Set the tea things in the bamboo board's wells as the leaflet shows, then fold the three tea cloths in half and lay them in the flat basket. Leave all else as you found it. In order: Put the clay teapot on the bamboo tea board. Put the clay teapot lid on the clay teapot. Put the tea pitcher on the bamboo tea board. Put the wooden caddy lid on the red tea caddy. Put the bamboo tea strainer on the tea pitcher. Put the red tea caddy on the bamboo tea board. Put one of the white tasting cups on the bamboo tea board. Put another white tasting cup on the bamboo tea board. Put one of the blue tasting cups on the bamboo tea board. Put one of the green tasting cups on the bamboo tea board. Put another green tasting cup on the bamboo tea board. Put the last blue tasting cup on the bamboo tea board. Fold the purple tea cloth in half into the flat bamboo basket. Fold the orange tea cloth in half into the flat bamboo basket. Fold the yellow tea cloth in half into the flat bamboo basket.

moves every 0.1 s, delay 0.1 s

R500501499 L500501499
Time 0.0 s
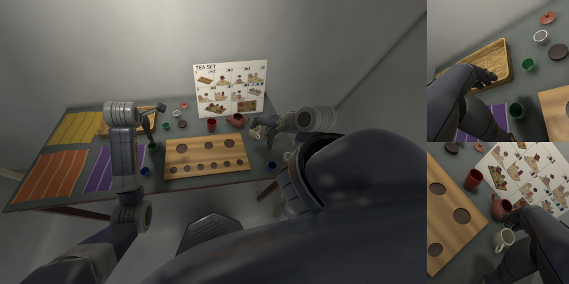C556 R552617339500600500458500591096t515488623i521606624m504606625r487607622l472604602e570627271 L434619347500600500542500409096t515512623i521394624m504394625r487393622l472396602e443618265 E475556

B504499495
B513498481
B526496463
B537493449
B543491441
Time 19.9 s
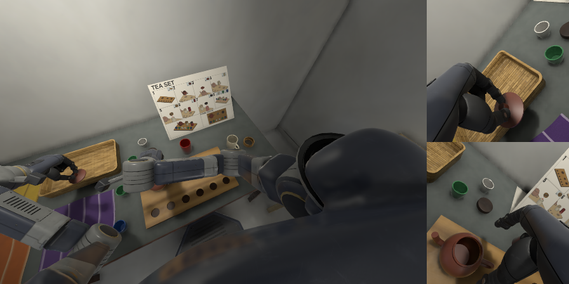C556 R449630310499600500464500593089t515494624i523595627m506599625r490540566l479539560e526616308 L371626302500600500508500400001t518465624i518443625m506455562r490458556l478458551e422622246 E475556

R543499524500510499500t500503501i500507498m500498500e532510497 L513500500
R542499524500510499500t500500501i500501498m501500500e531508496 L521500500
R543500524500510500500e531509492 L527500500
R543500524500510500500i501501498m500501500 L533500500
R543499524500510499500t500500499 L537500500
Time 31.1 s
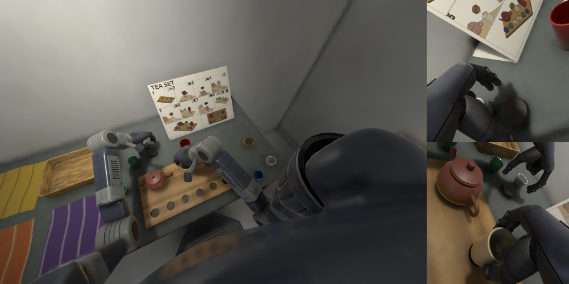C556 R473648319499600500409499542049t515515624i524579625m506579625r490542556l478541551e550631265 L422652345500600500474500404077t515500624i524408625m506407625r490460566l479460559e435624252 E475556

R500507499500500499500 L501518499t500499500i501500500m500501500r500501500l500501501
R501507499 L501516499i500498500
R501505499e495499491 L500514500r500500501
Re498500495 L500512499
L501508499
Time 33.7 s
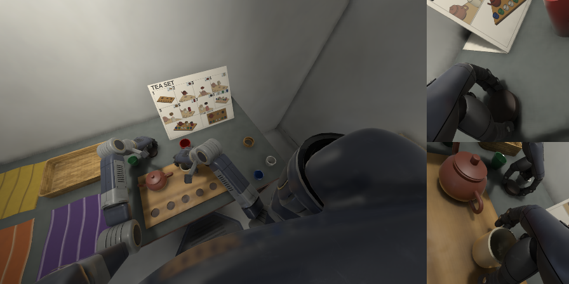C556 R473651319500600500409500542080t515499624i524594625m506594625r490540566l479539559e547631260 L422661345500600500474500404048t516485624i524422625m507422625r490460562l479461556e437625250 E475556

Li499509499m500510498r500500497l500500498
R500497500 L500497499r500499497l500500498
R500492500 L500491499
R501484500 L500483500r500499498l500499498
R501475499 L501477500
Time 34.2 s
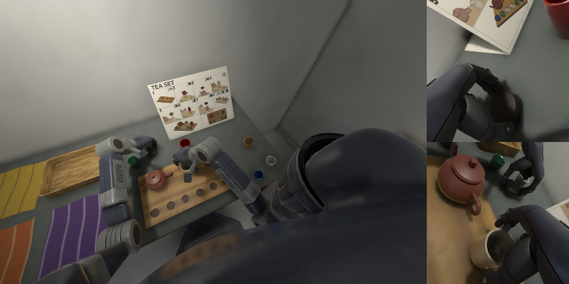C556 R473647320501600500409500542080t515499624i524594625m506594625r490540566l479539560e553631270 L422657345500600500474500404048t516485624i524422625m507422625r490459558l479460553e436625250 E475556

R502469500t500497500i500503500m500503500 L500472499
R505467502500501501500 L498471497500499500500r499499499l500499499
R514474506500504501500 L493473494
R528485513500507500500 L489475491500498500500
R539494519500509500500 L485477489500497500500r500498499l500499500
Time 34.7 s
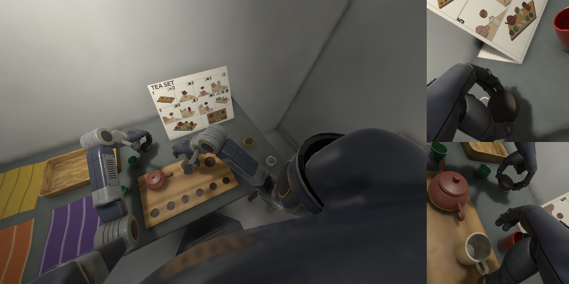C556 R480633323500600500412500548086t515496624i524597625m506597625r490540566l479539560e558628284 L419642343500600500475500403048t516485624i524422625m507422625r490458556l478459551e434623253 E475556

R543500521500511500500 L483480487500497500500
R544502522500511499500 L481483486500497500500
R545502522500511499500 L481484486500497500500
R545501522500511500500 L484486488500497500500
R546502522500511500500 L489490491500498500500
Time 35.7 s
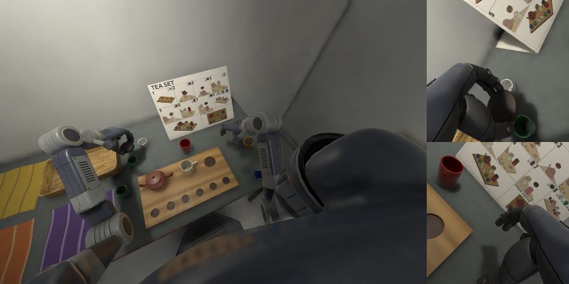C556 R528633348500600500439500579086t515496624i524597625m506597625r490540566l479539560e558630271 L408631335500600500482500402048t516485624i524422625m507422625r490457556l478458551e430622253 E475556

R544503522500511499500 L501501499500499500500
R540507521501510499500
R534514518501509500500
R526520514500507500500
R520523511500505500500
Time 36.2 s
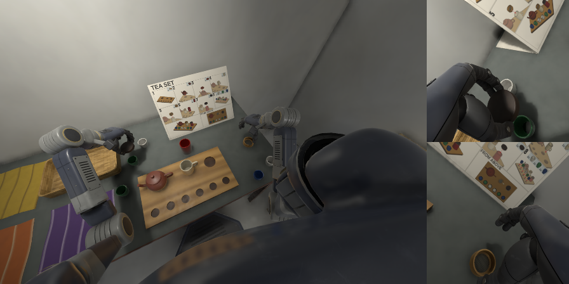C556 R548639359500600500454500589086t515496624i524597625m506597625r490540566l479539560e562629273 L408631335500600500483500402048t516485624i524422625m507422625r490457556l478458551e430622253 E475556

R514522507501504500500
R508517504
R504510502500501499500 L500500499
hold
hold
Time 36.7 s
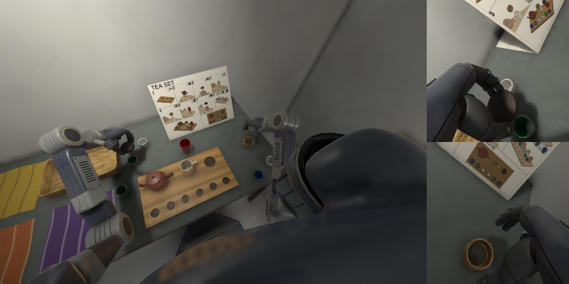C556 R552646362500600500458500591086t515496624i524597625m506597625r490540566l479539560e560630271 L408631335500600500483500402048t516485624i524422625m507422625r490457556l478458551e430622253 E475556

hold
R500505498t500503500i500499500m500498500
R500510498t500508501i500496500m500496500r500500499l500501499
R499514499t500503500i500498500m500498500r499500500l500501500
R499517499501501501500t500508501i500495501m500496501r500500499l500500499
R500517499t500499500i500499500m500499500r500500501l500500501
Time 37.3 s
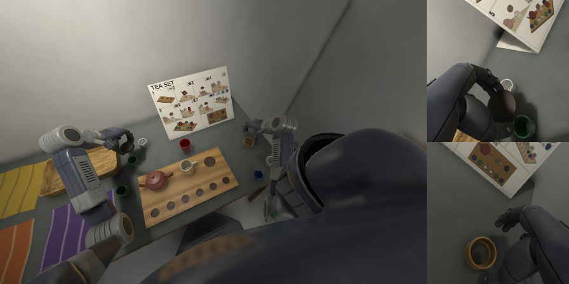C556 R552651362500600500458500591078t515501625i524594625m506594625r490540566l478539559e556630269 L408631335500600500483500402048t516485624i524422625m507422625r490457556l478458551e430622253 E475556

R500515499
R500513499
R500513499
R500511499
R500509499
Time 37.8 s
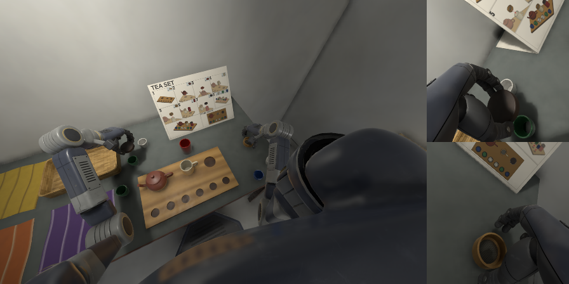C556 R552658362500600500458499591078t515501625i524593625m506593625r490540566l478539560e552631267 L408631335500600500483500402048t516485624i524422625m507422625r490457556l478458551e430622253 E475556

hold
hold
hold
Rt500503500i500495500m500495500
hold
Rt500503500i500495500m500495500
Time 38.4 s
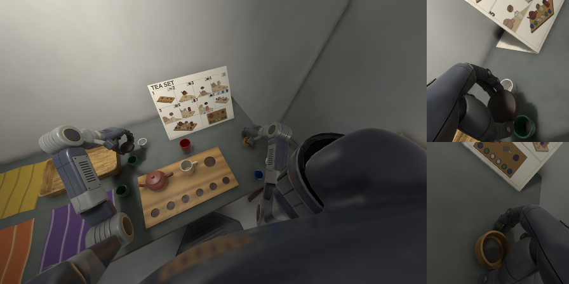C556 R552660362500600500458499591076t515501625i524592625m506592625r490540566l478539560e552631267 L408631335500600500483500402048t516485624i524422625m507422625r490457556l478458551e430622253 E475556

Rt500503500i500495500m500495500
Rt500503500i500495500m500495500
Rt500503500i500495500m500495500
Rt500503500i500495500m500495500
Rt500503500i500495500m500495500
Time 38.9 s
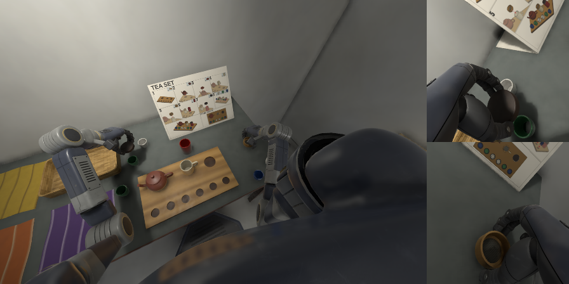C556 R552660362500600501458499591062t515506625i524583625m506583625r490540566l478539560e552631267 L408631335500600500483500402048t516485624i524422625m507422625r490457556l478458551e430622253 E475556

Rt500503500i500495500m500495500
Rt500504500i500495500m500495500
Ri500495500m500495500
Rt500499500i500495500m501500500
Rt500505500i500499500m500499500r500500499l501500499
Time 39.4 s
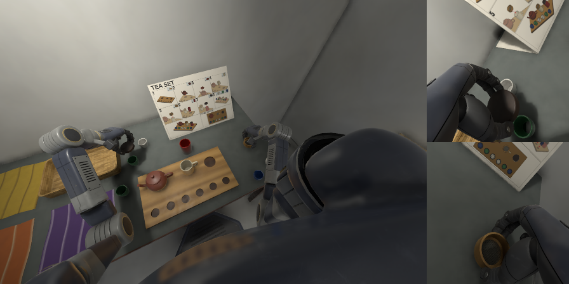C556 R552660362500600501458499591053t515509625i524576625m506577625r490540566l478539560e552631267 L408631335500600500483500402048t516485624i524422625m507422625r490457556l478458551e430622253 E475556

Rt500512499i499497499m500497499r500500497l501500498
Rt501517498i499495499m500493498l501500497
Rt501515499r500500497
Rt501515499i499491499m500491498r500500497l501500497
Rr500500497
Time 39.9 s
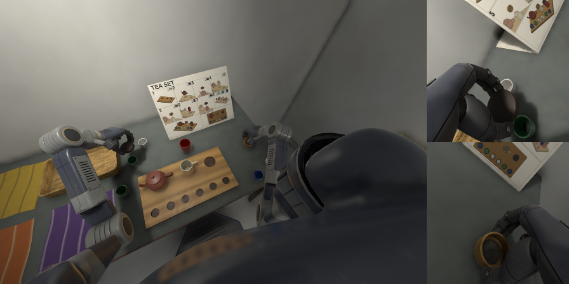C556 R552660362500600500458499591051t515511624i524577625m506577625r490540563l479539557e552631267 L408631335500600500483500402048t516485624i524422625m507422625r490457556l478458551e430622253 E475556

Rr500500497l500500498
Rr500500497l500500498
Lt500482497m500509498
R500498499t501516498r500501497l500501498
R500492499
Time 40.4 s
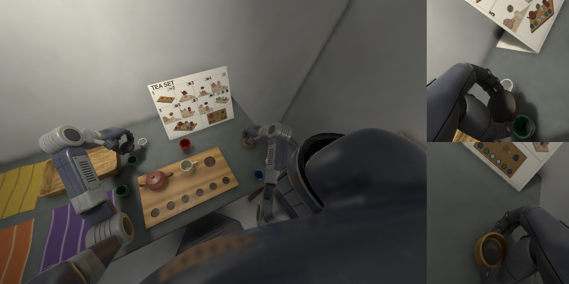C556 R552659362500600500458499591051t515510625i524575625m506576625r490540559l479540553e552631267 L408631335500600500483500402048t515485624i524422625m507422625r490457556l478458551e430622253 E475556

R501484499e512499504
R501476499r500501499l500501499e517498507
R498471497
R493469495499499500500
R485471491r499501499l500501499
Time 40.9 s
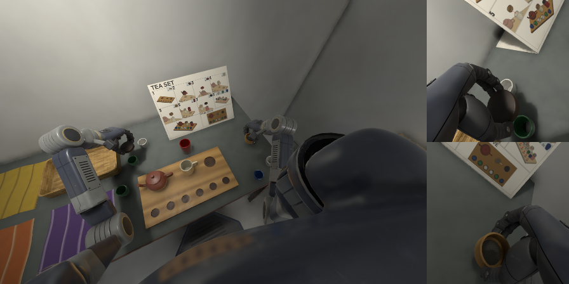C556 R551646361500600500458500591051t515510624i524575625m506576625r490541557l478541552e559630270 L408631335500600500483500402048t515485624i524422625m507422625r490457556l478458551e430622253 E475556

R475477486
R466483480
R460488477
R458490477
R458491477
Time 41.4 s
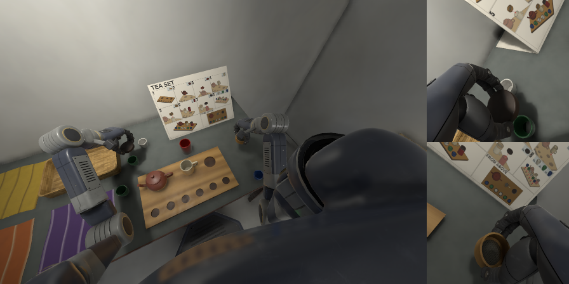C556 R532636351500600500458500591051t515510624i524575625m506576625r490542556l478542551e552631267 L408631335500600500483500402048t515485624i524422625m507422625r490457556l478458551e430622253 E475556

R458491477
R458491476
R458491476
R458491476
R459492477e518499519
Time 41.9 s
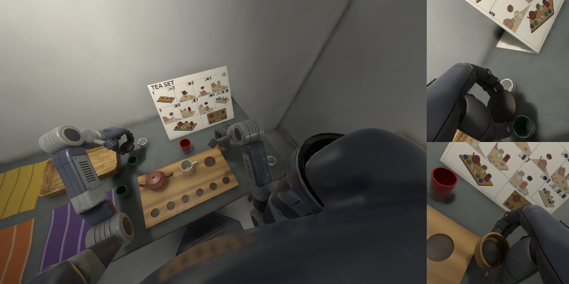C556 R509631338500600500458500591051t515510624i524575625m506576625r490542556l478542551e550631265 L408631335500600500483500402048t515485624i524422625m507422625r490457556l478458551e430622253 E475556

R460494478e524497535
R463496480e520495543
R466497482e509493543
R468499484e499493538
R469500485e492493533
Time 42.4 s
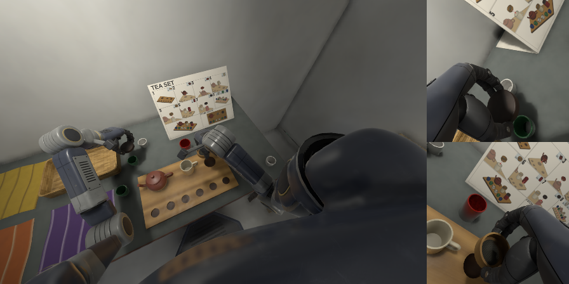C556 R489629328500600500458500591051t515510624i524575625m506576625r490542556l478542551e557628286 L408631335500600500483500402048t515485624i524422625m507422625r490457556l478458551e430622253 E475556

R470501485e487492530
R470501485
R473504486
R479509489
R487512493
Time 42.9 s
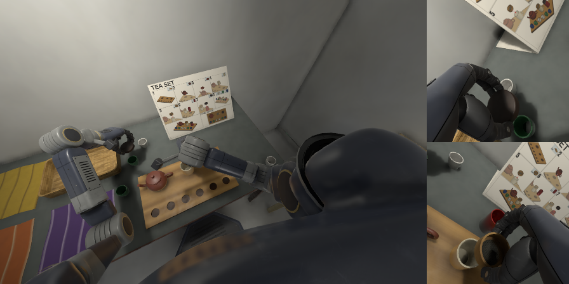C556 R474630321500600500458500591051t515510624i524575625m506576625r490542556l478542551e549625298 L408631335500600500483500402048t515485624i524422625m507422625r490457556l478458551e430622253 E475556

R495512496
R499509498
hold
hold
R501501499
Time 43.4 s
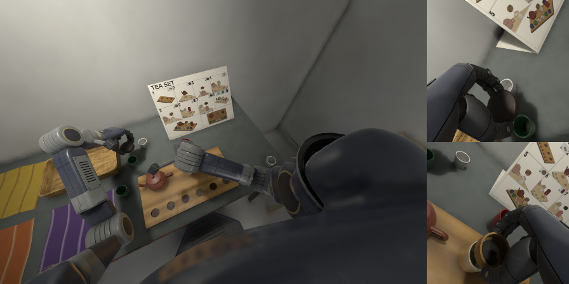C556 R472634320500600500458500591051t515510624i524575625m506576625r490542556l478542551e549626295 L408631335500600500483500402048t515485624i524422625m507422625r490457556l478458551e430622253 E475556

hold
hold
R501504499
R501508499501500500500
R501510499
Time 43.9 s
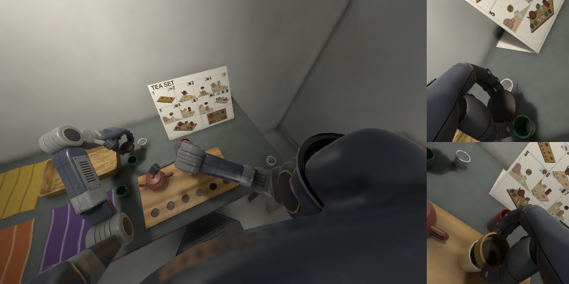C556 R472636320500600500458500591051t515510624i524575625m506576625r490542556l478542551e550627293 L408631335500600500483500402048t515485624i524422625m507422625r490457556l478458551e430622253 E475556

R500508499
R500507499
R500507499 Lt502482497
R501506499
R501505499500501500500
